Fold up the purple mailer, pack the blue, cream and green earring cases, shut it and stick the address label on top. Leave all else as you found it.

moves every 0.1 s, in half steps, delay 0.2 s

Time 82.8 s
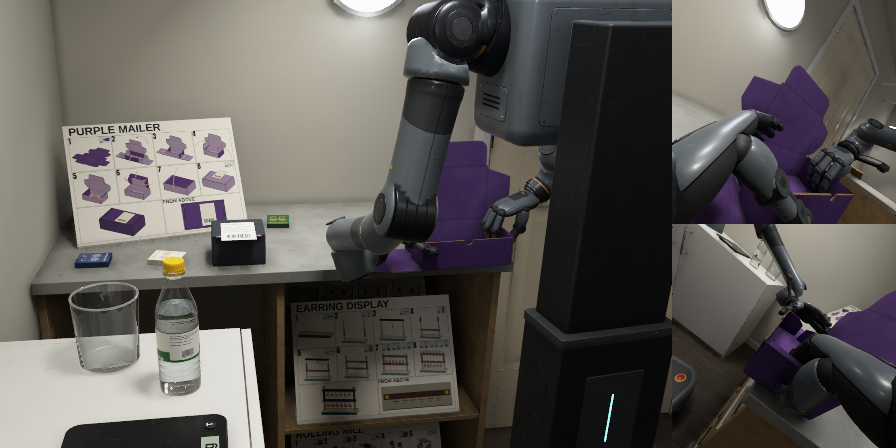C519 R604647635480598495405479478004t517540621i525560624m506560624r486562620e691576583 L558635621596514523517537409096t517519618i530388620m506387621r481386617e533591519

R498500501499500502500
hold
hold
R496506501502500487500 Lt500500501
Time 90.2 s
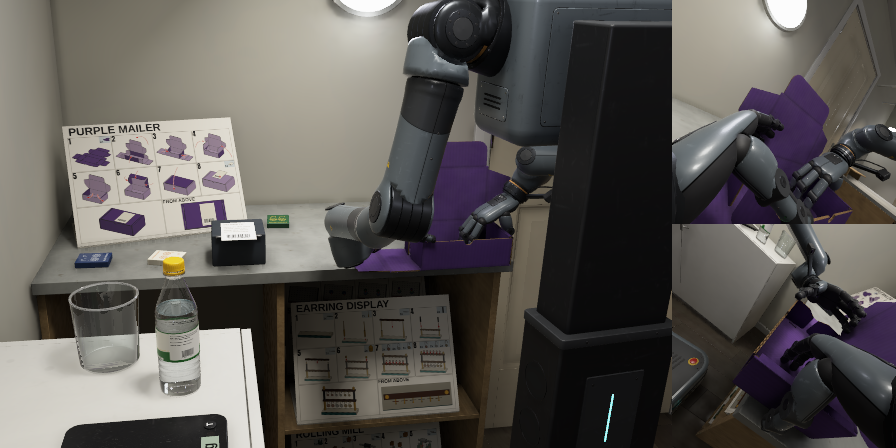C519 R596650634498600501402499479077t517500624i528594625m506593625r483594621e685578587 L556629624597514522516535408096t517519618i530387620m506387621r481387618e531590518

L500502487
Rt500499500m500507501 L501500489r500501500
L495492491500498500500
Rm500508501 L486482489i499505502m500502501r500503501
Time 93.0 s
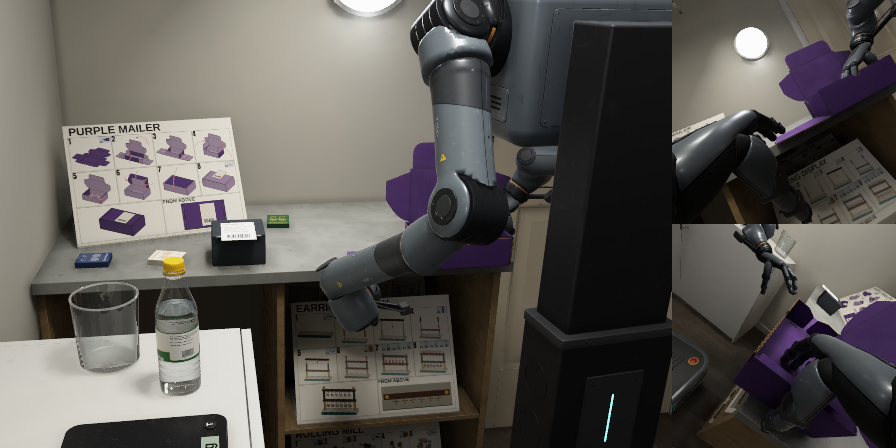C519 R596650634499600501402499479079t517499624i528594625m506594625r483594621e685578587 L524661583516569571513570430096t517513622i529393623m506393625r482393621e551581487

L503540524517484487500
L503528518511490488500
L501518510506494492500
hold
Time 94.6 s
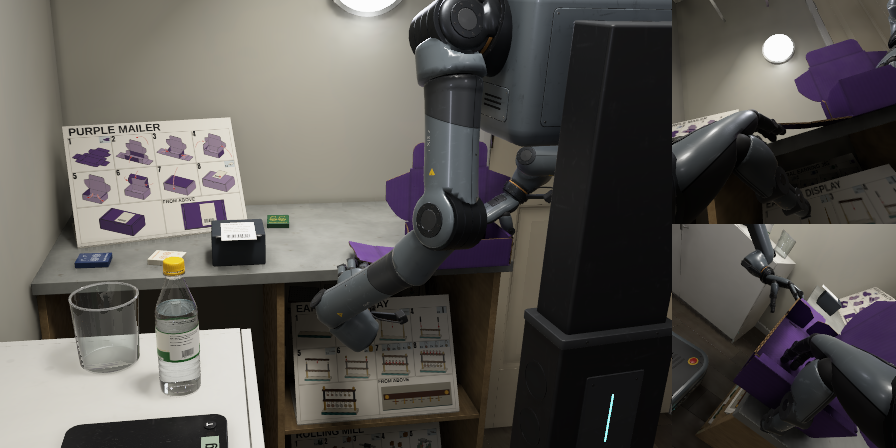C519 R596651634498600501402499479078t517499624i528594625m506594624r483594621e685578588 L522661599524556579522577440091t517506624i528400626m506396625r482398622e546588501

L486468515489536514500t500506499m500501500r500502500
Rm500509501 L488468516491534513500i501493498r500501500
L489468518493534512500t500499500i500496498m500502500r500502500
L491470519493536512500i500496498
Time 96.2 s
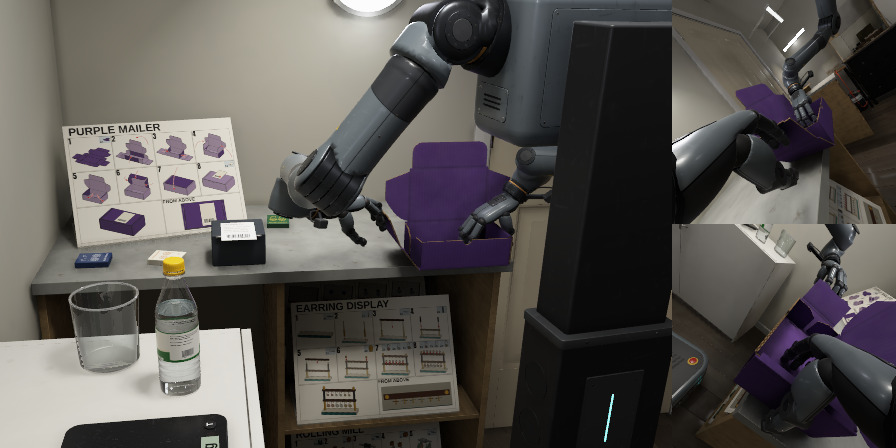C519 R596651634498600501402499479078t517500624i528594625m506595624r483594621e685578587 L525634614547585526426553459051t517484624i527417625m506415624r484413621e500576516

L537488533498536501500t500503500i500499500m500499500r500501500
L553494532501528496500t500502500r500499500
L565502528501520489500t500498500i500502500m500499500r500502500
L570510523500510485500t500498500
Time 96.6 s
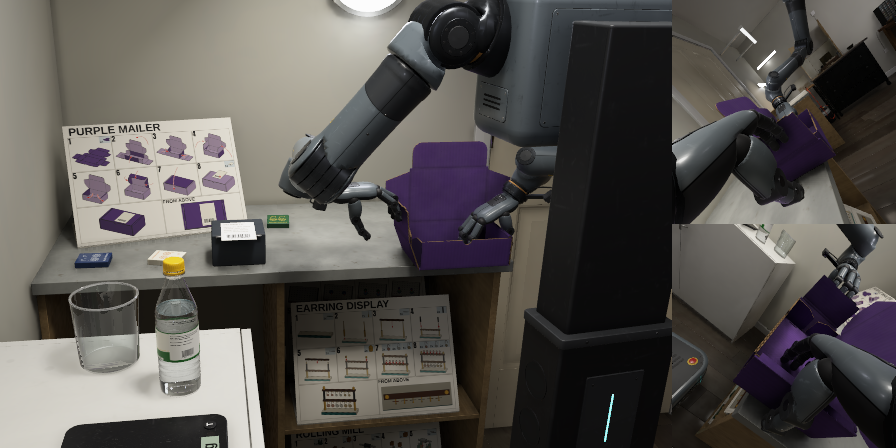C519 R596651634498600501402498479078t517500623i528594625m506594625r483594621e685578587 L536631621552584513418554481063t517493624i527413625m506415624r484413621e499576530

L566516520500502487500t500497500i500503500m500502500r500503500
Rt500499500 L559522516501500498500t500497500
Rm500509501 L553524515499500511500t500492500i500502500m500503500r500503500e511506507
L539522511495500525500t501486499i500506500m500504500
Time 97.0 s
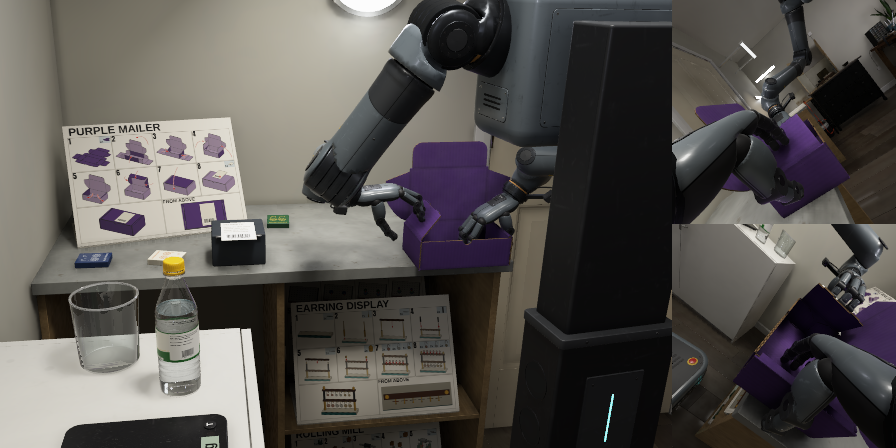C519 R596650634498600501402498479078t517500623i528594625m506594625r483594621e685578587 L549633624558581511421559484057t517491624i527418624m506416624r484416621e505580536

L524520510493498533500t501487499m500504500r500503500
L512520507493498538500t500502500i500500501m500501501
L507522504493500538500t499503500i500501500m500502500r500502500
Rt501501500 L506528505491500534500t500499500i500501500m500500501r501507500
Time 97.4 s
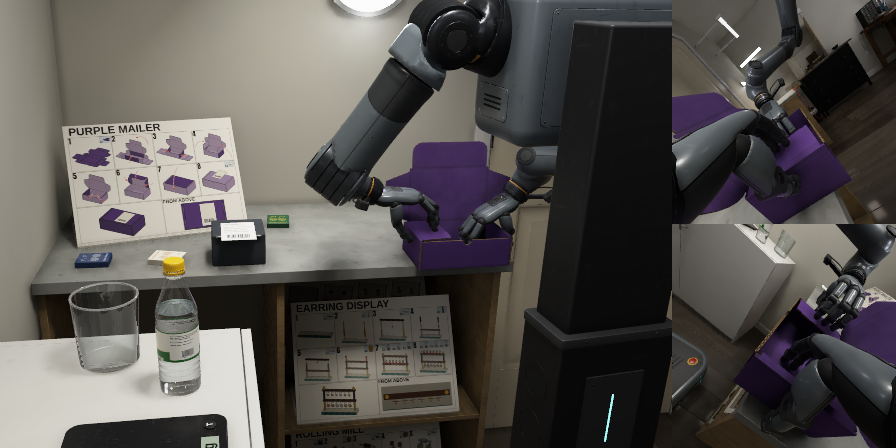C519 R596651634498600501402499479079t517499623i528594625m506594625r483594621e685578587 L554638625538592508410539482044t517482623i526422625m506420624r484419621e503579537

L501528504493500531500t500493499i500504499m500501500
L497524503495500526500t500493500
L495522504496500520500t500494500i500504500m500502500r500503500
Rt499500500 L495520504495498518500r500502500
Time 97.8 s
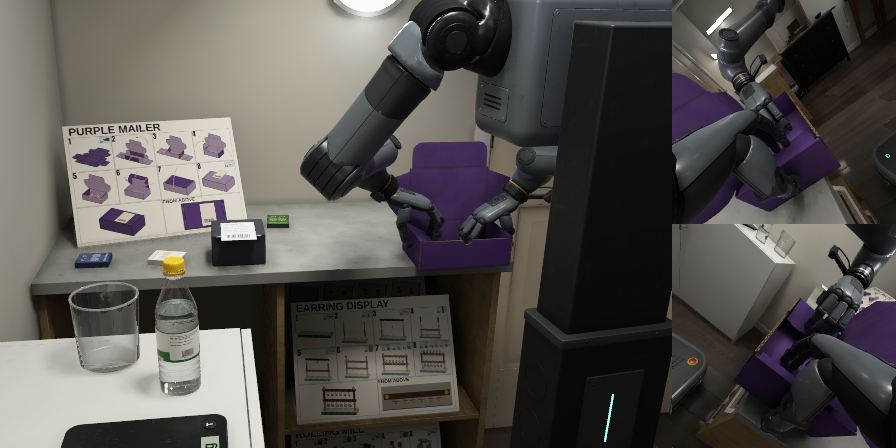C519 R596651634498600501402498479078t517500623i528594625m506595624r483594621e685578587 L555643625515599503403515481042t517481623i526424624m506421624r485425621e502578540

L495518504497498518500t500496500i500504500m500502500r500503500
L494516502497500518500i500504500m500503500r500503500
L494514502495500518500t500497500i500504500r500503500
L494510502496500516500t500496500m500503500r500503500
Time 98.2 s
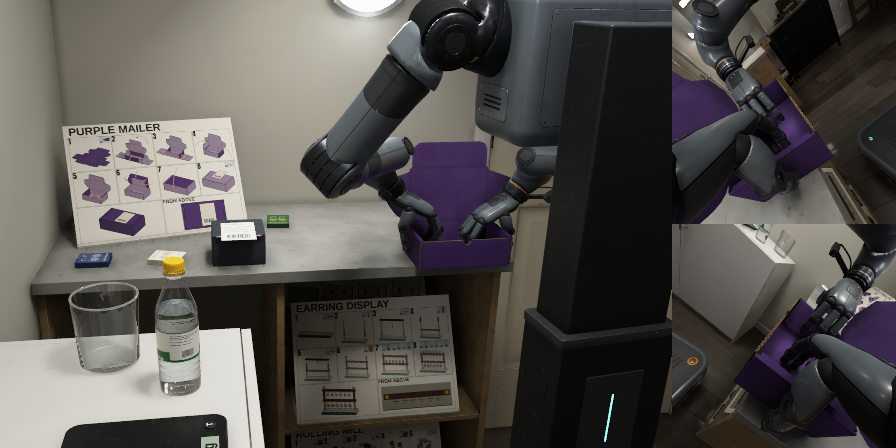C519 R596651634498600501402498479078t517500623i528594625m506595624r483594621e685578587 L554646625502600501402502480035t517477623i526427624m506423624r485428621e502578542

Rm500508501 L495508504497500511500i500503500m500503500r500503500
Lt500496499i500503500m500503500r500503500
Lt500496499i500504500m500503500r500501500
Lt500495499i500504500m500503500
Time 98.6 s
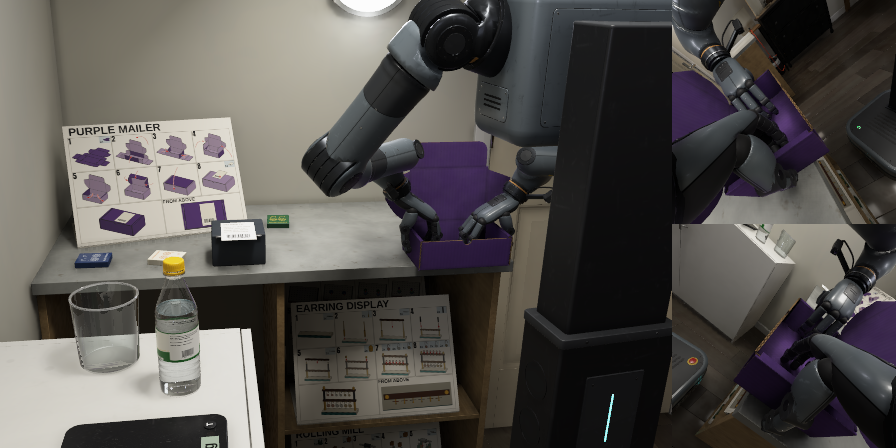C519 R596651634498600501402499479078t517500623i528594625m506595624r483594621e685578587 L553647624493600498402493480029t517474623i526430624m506427624r485431621e503578543

Rm500507502 Lt500494499i500505499r500501500
L497502503t501493499i500505499m500503500
Lt501492498i500506498m500503499
Lt501491498i499507499m500503499r500501500
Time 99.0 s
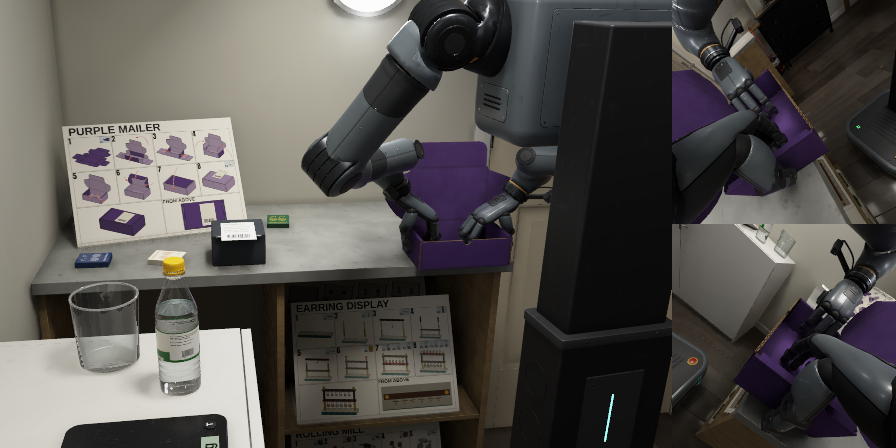C519 R596651634498600501402498479078t517500623i528594625m506594625r483594621e685578587 L553647624493600499402493480024t517472623i525432624m506430624r486432621e503578543

L497502503499500498500t501490498i499508499m500503499r500502500
Rt500499500 L497502503501500496500t501489497i499508498
L497502503502500493500t501488497i499509498m500503499
Rm500508501 L494502502502500493500t501486496i499510497m500504499r500503499
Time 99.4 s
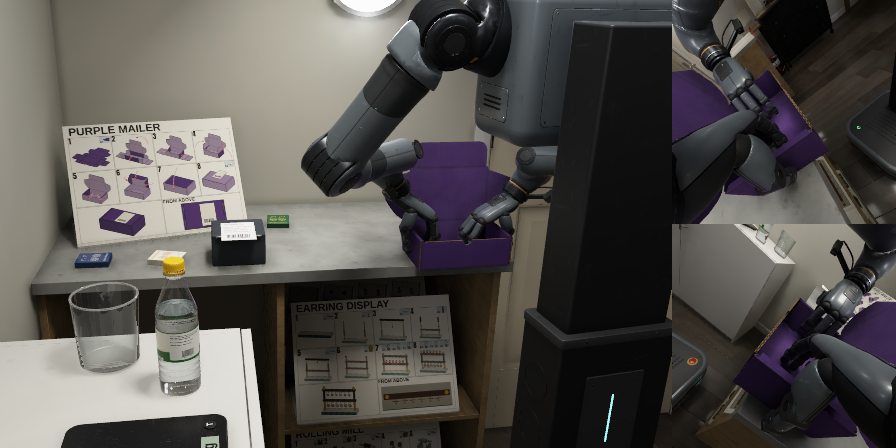C519 R596651634498600501402498479078t517499623i528594625m506594625r483594621e685578587 L553647624495600499402495480022t517471623i525432625m506431624r486433621e503578543

Rt501500500 L494502502500500492500
L497502503500500492500t502486496i499511497r500503499
L497502503502500491500t502485496m500504499
L494502502502500491500t502484495i499512497
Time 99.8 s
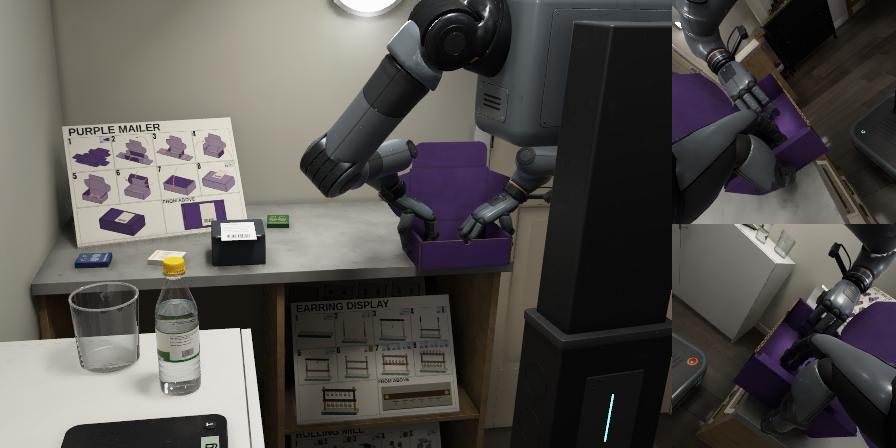C519 R596651634498600501402498479079t517499623i528594625m506594624r483594621e685578587 L553647624500600500402500480020t517470623i525433624m506432624r486433621e502578542

L494502502502500491500t502482495m500504499
L495502504502500491500t502482494i499513496m500505499
Rt500501500 L495502504502500491500t503481494i499514496m500506499r500503499
L494502502502500491500
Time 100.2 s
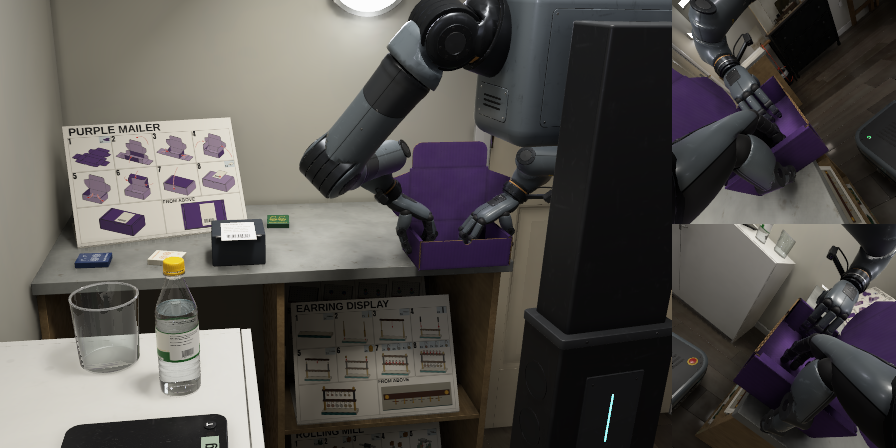C519 R596651634498600501402498479079t517499623i528594625m506595624r483594621e685578587 L552647624507600501402507480018t517468623i525434625m506433624r486433621e502578541

L494502502502500491500t503480493i499516495m500507498r500504499
Rt499500500 L497502503502500491500t503479493i499516495
L497500503502500491500t503479492m500506497
L499500502501500489500t503479492i499515495m500506498r500503499
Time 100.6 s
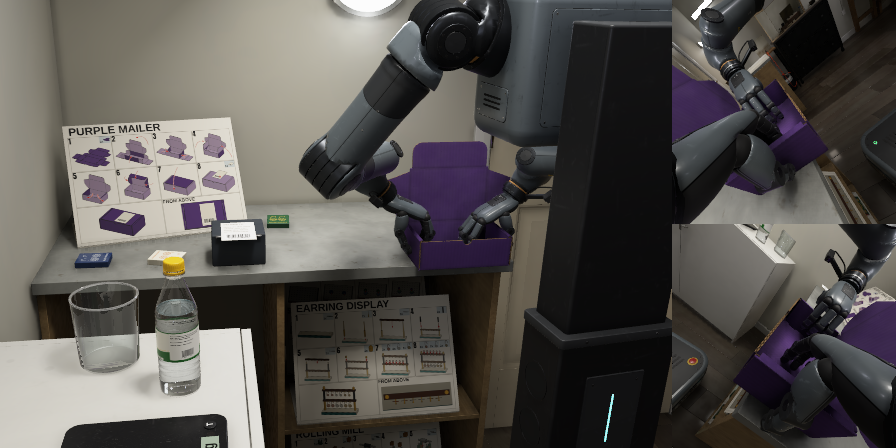C519 R596651634498600501402499479078t517500623i528594625m506594624r483594621e685578587 L551647624513599503403513480012t517465622i525437624m506436624r486436620e502578540

L501500502501500489500t503478491i499515494m500506498r500502500
L501498504502500491500t504479491i499514495
L503498503502500491500t504478491i499514495m500505499r500501500
L503498503502502491500t504477490i499515494m500505498r500502500
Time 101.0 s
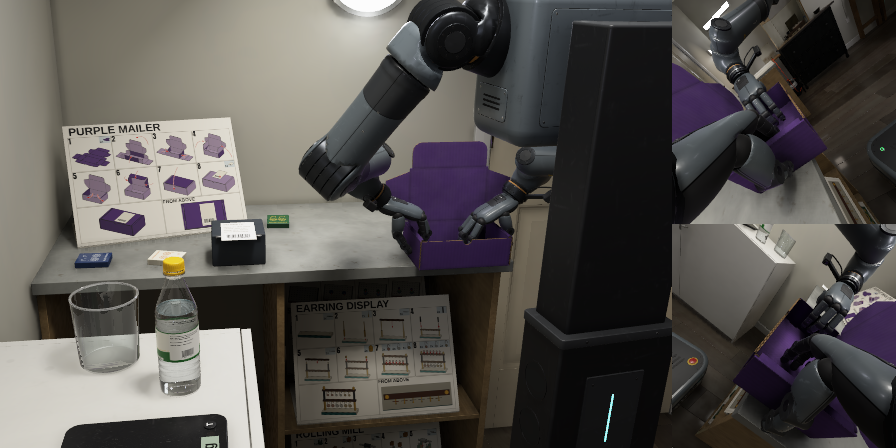C519 R596651634498600501402499479078t517499623i528594625m506594624r483594621e685578587 L550647624519598504404519480004t517462621i525441623m506440623r486438620e502578539

L501498504500502494500t504475489i499516494m500506498
L501500504501500496500t504474488i499517493m500507497
Lr500503499
Rt500500501 L503500503499500498500
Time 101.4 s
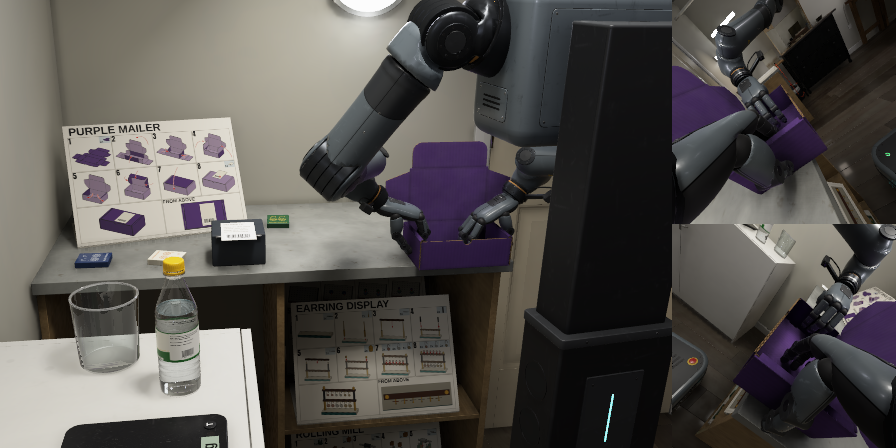C519 R596651634498600501402499479078t517499623i528594625m506594624r483594621e685578587 L550647624523597505405524480004t517461622i525442624m506440623r486439620e502578538

hold
hold
L506504505497502511500
Ri500498500m500501501r500496500 L507510504494502527500
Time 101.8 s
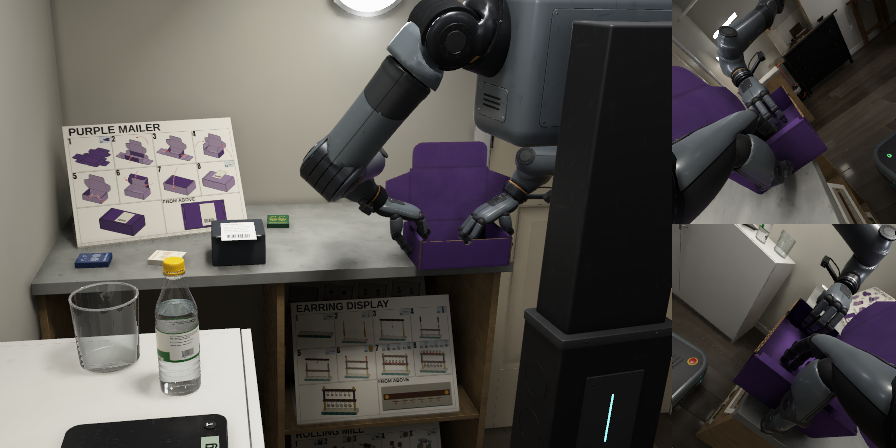C519 R596651634498600501402498479079t516498624i528594625m506594624r483594621e685578587 L550647624524597505405524480004t516461622i525442624m506440623r486439620e502578538

Rt500506501i500495501m500498501r501494500 L507516504491500534500
Rt501511501i500493501m500496501 L507522504491498534500
Rt501511501m500496501 L506526505494500527500
L503526503496500520500
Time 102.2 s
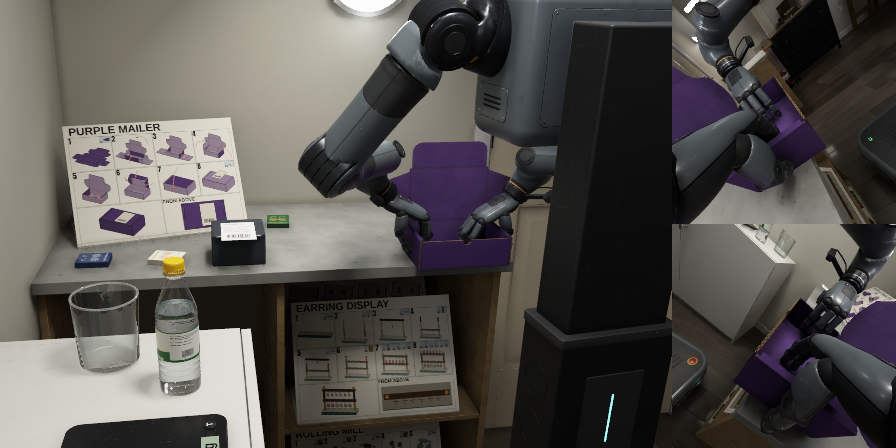C519 R596651634498600501402498479076t516501624i528592625m506594624r484589621e684578588 L551648624502600500402502480003t516461622i524442624m506441622r486440620e502577542

Rt500504500i500495500 L501526504495500512500
Rt500499500i500497500m500498500
Rt500497500i500498500 L499526502
Rt500496500i500499500
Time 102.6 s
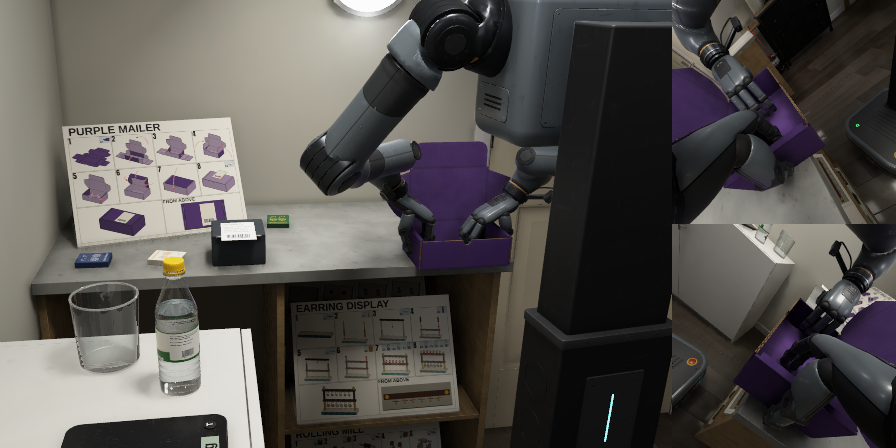C519 R596651634498600501402498480071t517505624i528591625m506594624r484588621e684578588 L551648624492600499402492480003t517463622i524443623m506442622r486441619e502577544

Rt500496500i500501500m500499501 L499524502
L499516502
R502518499t500498500 L499508502t503478491i499511496m500503499
R502512499t500502500i500499500 L499508502t501492498i500504499m500501500
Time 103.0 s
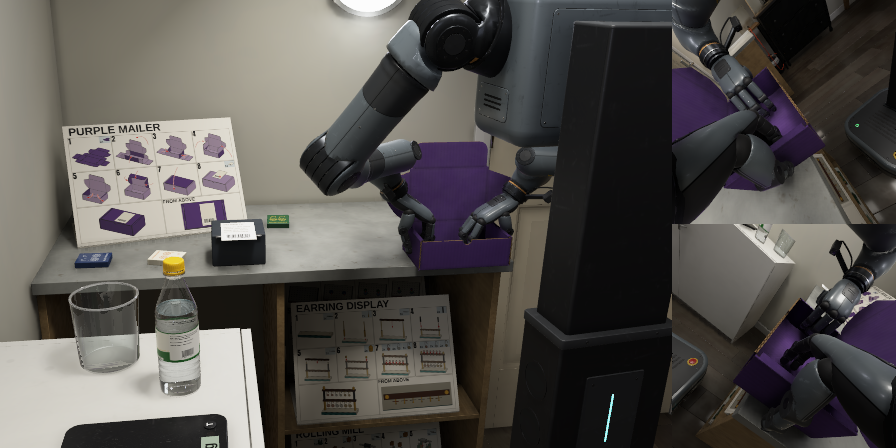C519 R596651634498600501402499480078t517499624i528592625m506594624r484588621e684578588 L551648624492600499402492480003t516463622i524443623m506442622r486441619e502577543

R502504499t500505501i500498501m500498501 Lt500501500i500500499m500500499r500499500
R502492499t500507501i500497501m500497501 L499508502501500502500t500501500i500499500m500499500
R502480499 L499506502t500501500i500498500m500498500r500497500
R500466500t500505500i500497500m500498500 L500492500t500501499i500498500m500497500r500497500
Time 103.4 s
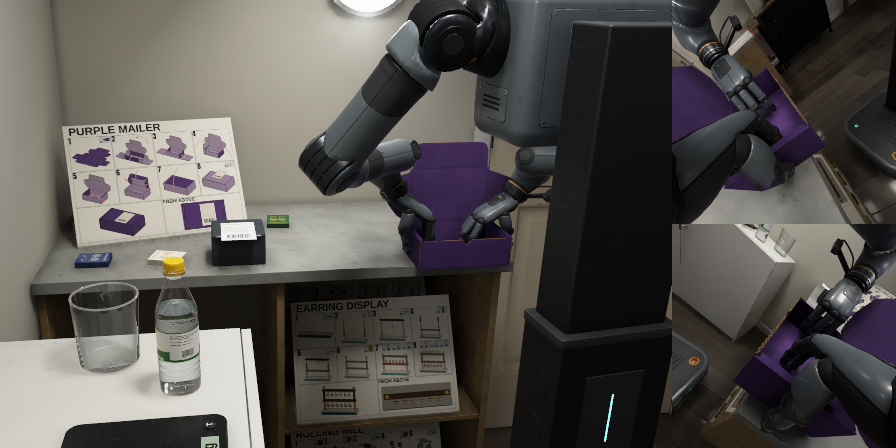C519 R596650634500600500402500479074t517501625i528590625m506593625r484588621e685578588 L551648624492600498402492480007t516465623i525442623m506441622r486440619e502577543

R500460500t500507500i500496500m500498500r500501500 L499474498t500502499i500498500m500497500r500497500
R504460501500500500500t501518499i499490499m500494499 L499454496499500498500t500508500i501493500m500493501r500495501
R506462500499500502500t500494499i500502499m500498500r500497500 L497442497501500496500t500508501i501493501m500494502r500495501
R511464501499502504500t500495499i500499499m500495500r500495500 L491440497503500489500
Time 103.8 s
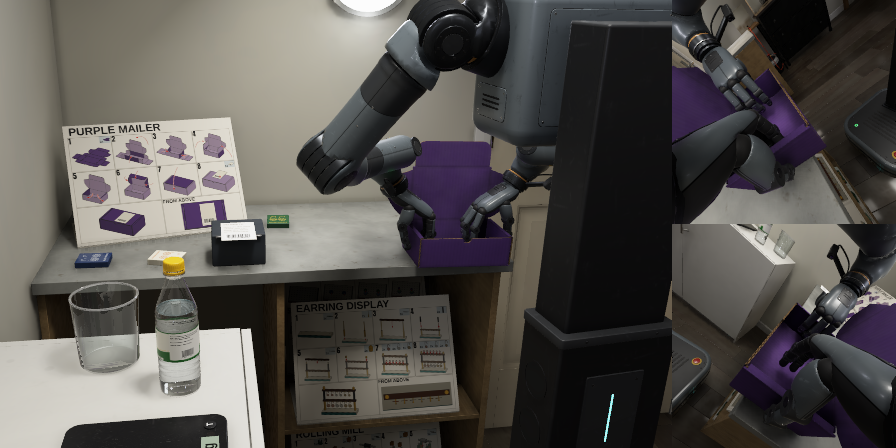C519 R597642634501600500402501479060t517511625i527585625m506590625r484589621e688576588 L551643624492600498402492480013t516468622i525439623m506437622r486437620e500576543

R513464502498502507500t500489499i500496500m500493500r501492500 L482448495503500482500t500503501m500498502r500498501
R515464502498500507500i499488500m500488500r501489500 L475464495503500482500m500499501r500499501
R518466503498500507500t500497500i499488500m500488500r501488500 L475482495502500485500
R520476504498500507500t500498500i499488500m500488500r501488500 L485494498501500489500i500499500r500499500
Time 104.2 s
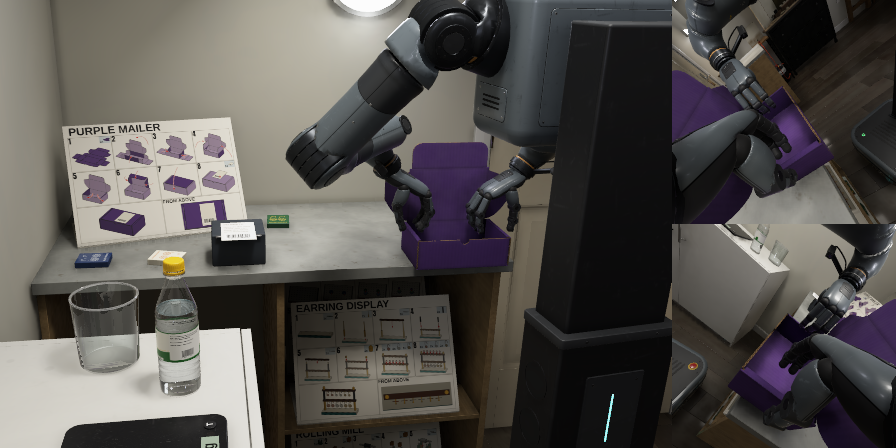C519 R599634634497600500402497480060t517504624i527580625m506581624r484581621e692574587 L548631623503600501402503480025t516474623i525433624m506432624r486432621e496573538

R520486504t500505500i500499500m500501500r500495500
R522494504t501518499i500495498m500500499r500498500
R523500506t500503500i500497500m500496500r500498500
R518504505t500504500m500495500
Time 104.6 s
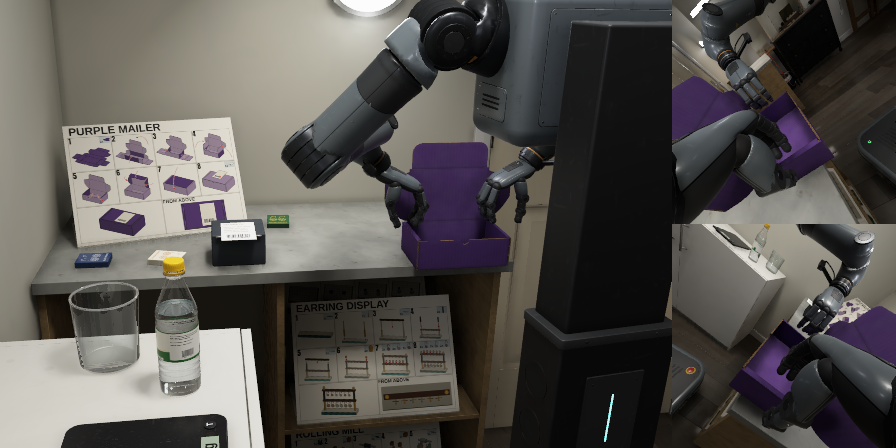C519 R604630635494600499402494480048t517508624i526571625m506575624r485571621e696571586 L546631623508600501402508480026t516474623i525432624m506432624r486432621e495572537

R513504502t499504500i500499501
R509506502t500512500m500497500r500499500 L500504500
R504508501i500499500m500499500 L500508500
R500512500t501514498i499493498m500495499 L499512498
